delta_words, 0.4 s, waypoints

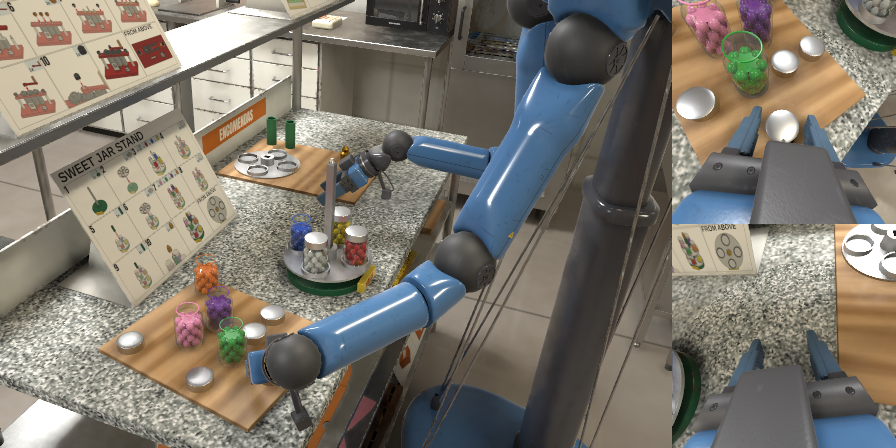R 4 708 1398, -76 64 8, 11 0 99, 62. L -79 738 796, -21 68 70, 96 0 29, 61. Base. Camera 1623, 2 50 87, 100 -4 0

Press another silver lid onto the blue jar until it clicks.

R right 0 L down 5 tipaway 0 close 40 B500500500
